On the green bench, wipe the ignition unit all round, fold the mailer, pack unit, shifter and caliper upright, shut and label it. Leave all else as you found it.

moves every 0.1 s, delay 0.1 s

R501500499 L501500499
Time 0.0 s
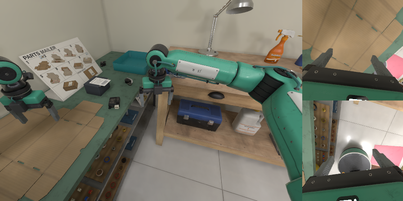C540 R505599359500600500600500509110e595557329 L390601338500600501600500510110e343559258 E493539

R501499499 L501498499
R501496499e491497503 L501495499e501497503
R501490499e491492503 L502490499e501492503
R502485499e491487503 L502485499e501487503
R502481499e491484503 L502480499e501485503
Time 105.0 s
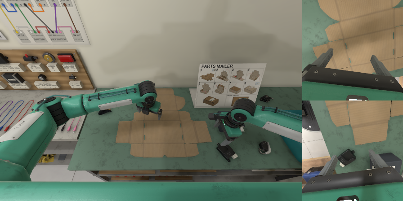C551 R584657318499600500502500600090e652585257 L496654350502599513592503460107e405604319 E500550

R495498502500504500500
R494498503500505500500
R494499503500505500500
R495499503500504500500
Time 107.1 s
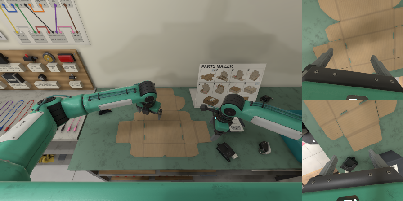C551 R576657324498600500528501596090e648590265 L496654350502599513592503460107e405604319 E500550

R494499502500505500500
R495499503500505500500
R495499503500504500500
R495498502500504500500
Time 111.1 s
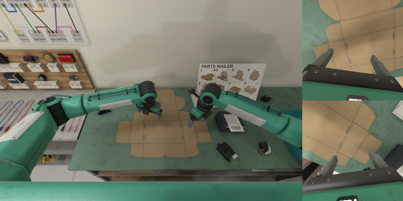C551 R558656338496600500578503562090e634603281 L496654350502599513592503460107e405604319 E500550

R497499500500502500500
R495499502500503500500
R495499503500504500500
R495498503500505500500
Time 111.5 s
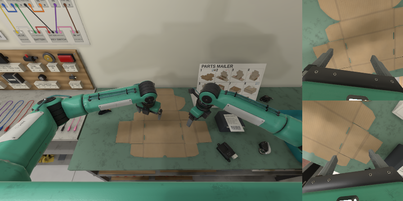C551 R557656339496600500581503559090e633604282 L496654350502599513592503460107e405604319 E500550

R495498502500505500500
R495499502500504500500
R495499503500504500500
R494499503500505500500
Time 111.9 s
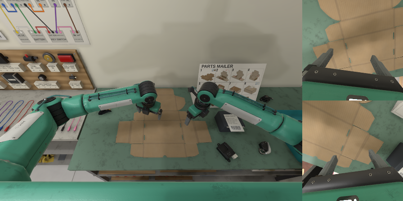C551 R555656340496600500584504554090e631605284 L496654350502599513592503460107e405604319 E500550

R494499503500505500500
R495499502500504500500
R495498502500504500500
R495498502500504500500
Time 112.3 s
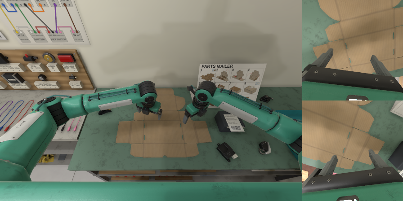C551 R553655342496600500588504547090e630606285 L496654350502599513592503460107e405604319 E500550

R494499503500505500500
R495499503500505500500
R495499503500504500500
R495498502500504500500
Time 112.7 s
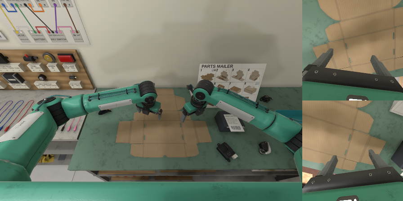C551 R551656344496600500591504542090e628607287 L496654350502599513592503460107e405604319 E500550

R494498502500504500500
R494499503500505500500
R495499503500505500500
R495499503500505500500
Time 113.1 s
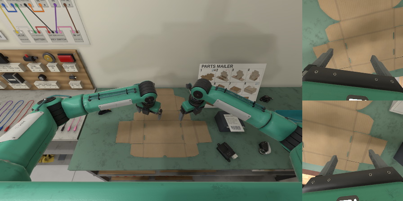C551 R549655345496600500593504535090e626608288 L496654350502599513592503460107e405604319 E500550

R495499502500504500500
R495499502500504500500
R495499502500504500500e495499506
R495499503500505500500
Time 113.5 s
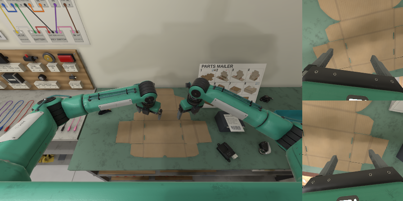C551 R547655347495600500596504529090e624608290 L496654350502599513592503460107e405604319 E500550

R495498503500505500500
R495498503500504500500
R494499502500504500500
R495499502500504500500
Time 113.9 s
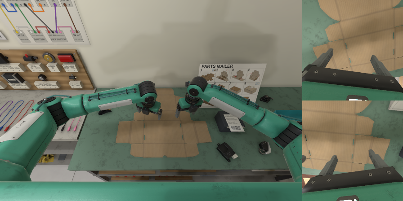C551 R545655348495600500597505523090e622609292 L496654350502599513592503460107e405604319 E500550

R495499503500505500500
R495498503500505500500
R495498502500504500500
R495499502500504500500
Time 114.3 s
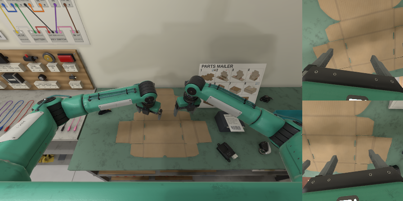C551 R543655350495600500599505516090e620610293 L496654350502599513592503460107e405604319 E500550

R495499503500505500500
R495499503500505500500
R494499503500504500500
R494499502500504500500
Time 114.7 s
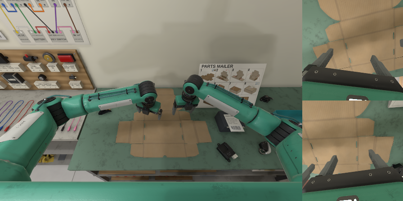C551 R541655351495600500599505510090e618610294 L496654350502599513592503460107e405604319 E500550

R495498502500505500500
R496498502500505500500
R495499503500504500500
R495499503500504500500
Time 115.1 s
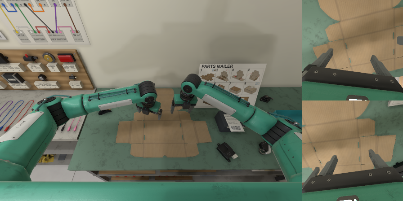C551 R539655353495600500600505502090e616611296 L496654350502599513592503460107e405604319 E500550

R494499503500504501500
R495499502500504500500
R497499501500503500500
hold
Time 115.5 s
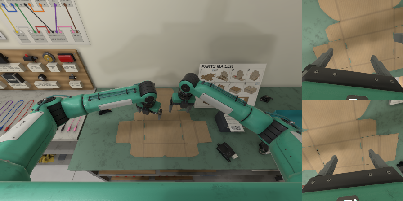C551 R538655354495600500600505497090e614612297 L496654349502599513592503460107e405604319 E500550

hold
hold
L500517500
L500534501
L500542501
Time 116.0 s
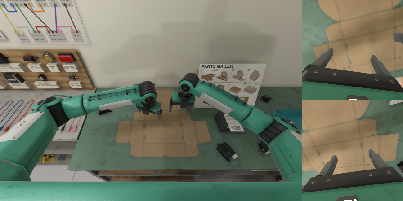C551 R538655354495600500600505497090e614612297 L496659350502599513592503460107e406607317 E500550

L500540502
L500540501
L500539501e507513494
L500533500
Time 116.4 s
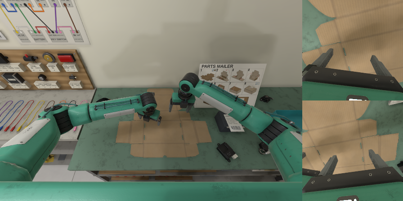C551 R538655354495600500600505497090e614612297 L496677351502599513592503460107e408614314 E500550

L499525500
L499514499
hold
hold
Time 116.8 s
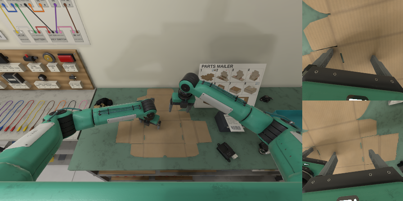C551 R538655354495600500600505497090e614612297 L496685352503599513592502460107e409616313 E500550

hold
L499505499
L499506499
R500499499
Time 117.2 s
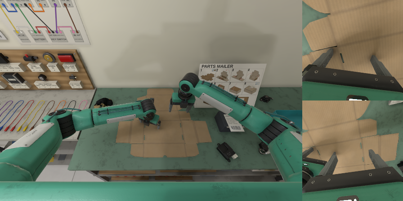C551 R538655354495600500600505497090e614612297 L496686352504599513592501460107e409616313 E500550

L498506499
L494507498
L488506498
L478506498
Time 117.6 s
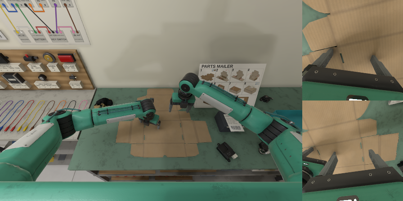C551 R538655354494600500600506497090e614612297 L496686352505599513592501460107e407616312 E500550

L471506498
L468506498
L468505498
L468506498
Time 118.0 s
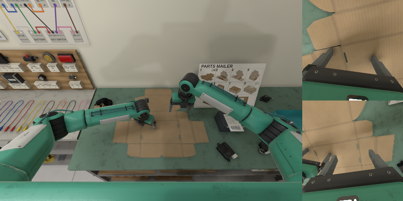C551 R538655354494600500600506497090e614612297 L485685352505599513592501460107e398615309 E500550

L470506498
L478506497
L488506498
hold
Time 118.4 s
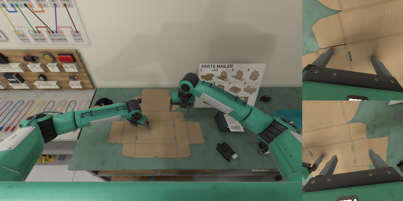C550 R538655354495600500600505497090e614612297 L478686351505599513592501460108e392614307 E500550

hold
L495507499
L495509499
L495512499
L495515499
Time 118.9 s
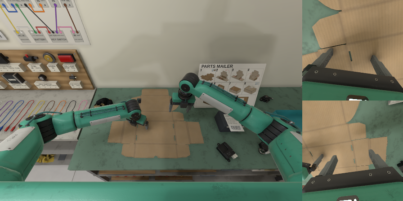C550 R538655355495600500600505497090e614612297 L478686352505599513592501460108e393614307 E500550

L495518499
L495520498
L495521497
L495521496
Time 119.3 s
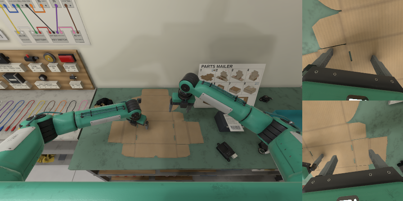C550 R538655355495600500600505497090e614612298 L478686353505599513592501460108e393614308 E500550

L495521495
hold
hold
R505515506
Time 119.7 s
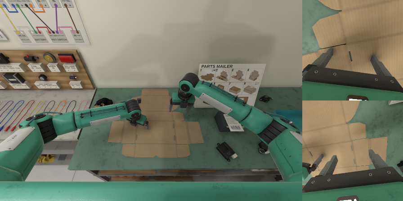C550 R538655355495600500600505497090e614612298 L478686352505599513592501460108e393614308 E500550

R510531513
R513539515
R512538515500501500500
R511538514
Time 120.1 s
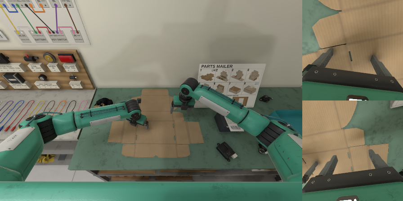C550 R543669361495600500600505497090e613616296 L478686352505599514592501460108e392614308 E500550

R510536512
R507532507e496506499
R503525504
R500514501
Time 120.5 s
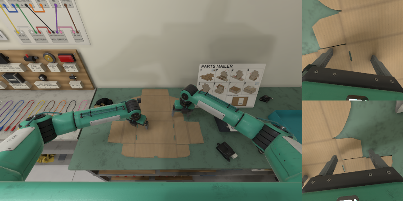C550 R546683364494600500600506496090e611618295 L478685352505599514592501460108e392614308 E500550

R499505500
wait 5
R499500501
hold
hold
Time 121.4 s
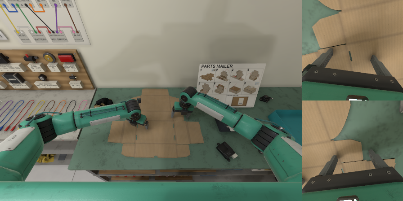C550 R546684364494600500600506496090e610619295 L478685352505599514592501460108e392614308 E500550

hold
R500501501
R500503501
R499505500
R499505499
R500505500
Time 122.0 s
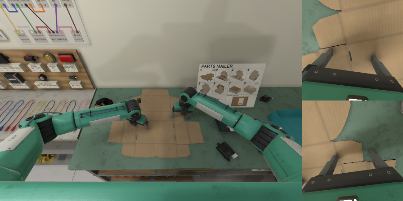C550 R546686364494600500600506496089e610619295 L478685352505599514592501460108e392614308 E500550

R500504500
hold
R498503500
R496502500
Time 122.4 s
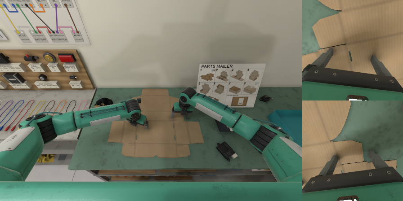C550 R546686365495600500600505496090e609620295 L478686352505599514592501460108e393614308 E500550

R494502500
R492501500
R491501501
R492501501
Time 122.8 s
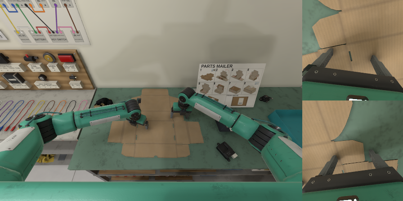C550 R544686364496600500600504496090e608620296 L478685352505599514592501460108e392614308 E500550

R492501500
R494502500
hold
hold
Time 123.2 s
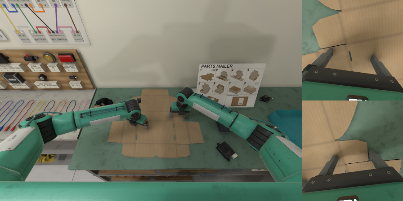C550 R542686365496600500600504496090e607620296 L478685352505599514592501460108e392614308 E500550

R496501500
hold
R496501500
hold
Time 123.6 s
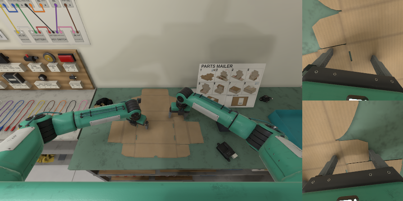C550 R542686365496600500600504496090e607620296 L478685352505599514592501460108e392614308 E500550

R496502500
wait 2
R496501500
R495499500
R495496500
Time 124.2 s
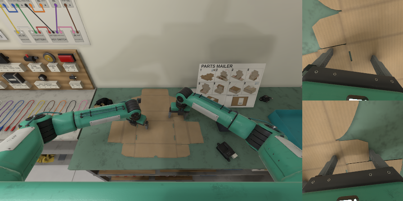C550 R541686365496600500600504496091e606620296 L478685352505599514592501460108e392614308 E500550

R495491500
R494486500
R492483500500500501497
R490480500
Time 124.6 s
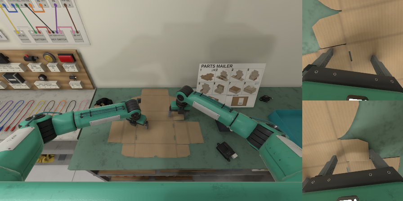C550 R541681365496600500600504496089e607619297 L478685352505599513592501460108e392614308 E500550

R486478501500500501478
R480479501
R468482500500499503476 L496521495500500503500
R465487501
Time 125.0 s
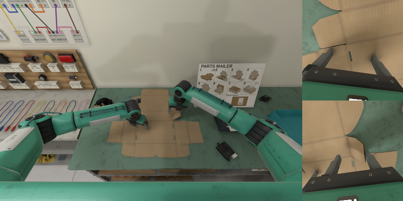C550 R534672365496600500600504496047e604617301 L478685352505599514592501460107e392614308 E500550

R461494501500500501488
R462507501
R465519501e471506508
R473529501
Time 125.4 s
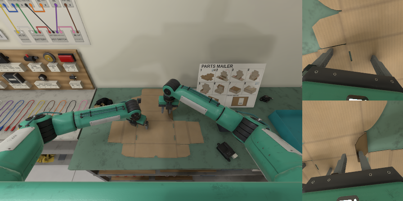C550 R519675365495600500600505496035e593620305 L478686352505599514592501460107e393614307 E500550

R481530501
R491519500
R499502500
R512481500
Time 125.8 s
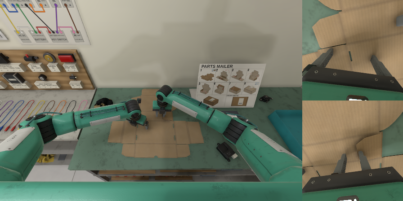C550 R514681365495600500600505496035e588622305 L478686352505599514592501460107e393614307 E500550

R525467500500500500527
R539471500
R544481499500500500523
R532475499
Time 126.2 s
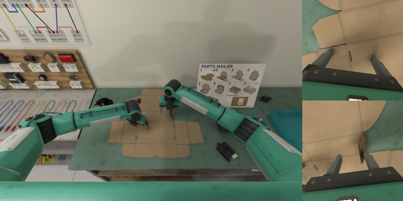C550 R528671365495600501600505496066e600618302 L478686352505599514592501460107e392614307 E500550

R515465500e516484503
R504474501
R501490501
hold
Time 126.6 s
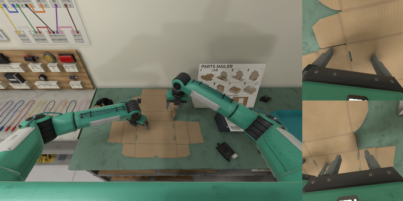C550 R532661365495600501600505496066e605614303 L478686352505599514592501460107e393615307 E500550

hold
hold
R496502482500483499506
R494504463501466498513
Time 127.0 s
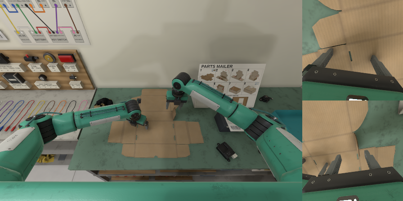C550 R532661362495600500600505505072e606614302 L478686352505599514592501460107e392614307 E500550

R493505455502459498500
R494505455502458498506
R493505455502458498500
R493505456501458498507
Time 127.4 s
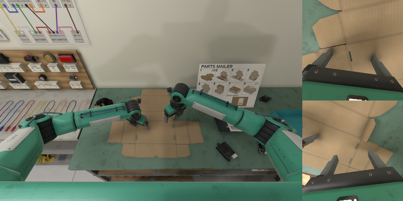C550 R529663343498600502578500562085e612613298 L478686352505599514592501460107e392615308 E500550

R493505456501458497500e509494498
R493505456502459497507e508493500
R493504456502459498500
R491506458501461498500
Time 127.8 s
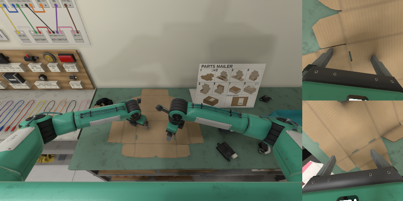C550 R526665324500600505528495596099e616611297 L478686352505599514592501460107e392614308 E500550

R480513466500474499500
R469522475500489499500
R464528481
R467530484
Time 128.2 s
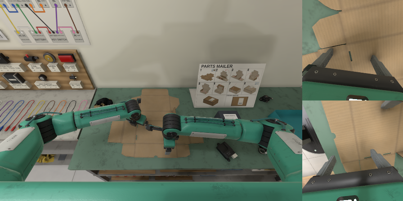C550 R515674312500600505504495600099e607617299 L478686352505599514592501460107e392614308 E500550

R480530490
R492528496
R498518500
hold
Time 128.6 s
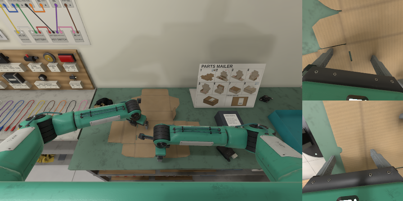C550 R509685310501600505504495600099e601623297 L478686352505599514592501460107e392614308 E500550

hold
hold
R500501500
R500503500
R500505500
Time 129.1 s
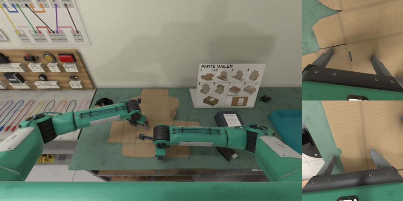C550 R509685310500600505504495600099e601623297 L478686352505599514592501460107e393614308 E500550

R500505500
R500504500
R500504500
R500503501
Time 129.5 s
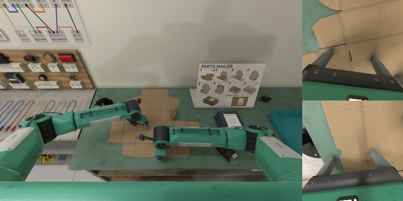C550 R509686310500600505504495600099e601624297 L478686352505599514592501460107e393614308 E500550

R500502503
R500502505
R500501506
R500501508
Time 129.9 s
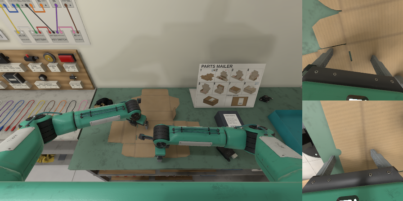C550 R509686311500600504504496600100e601623298 L478686353505599514592501460107e393614308 E500550

R500501508
R500501508
R500501508
R500501507
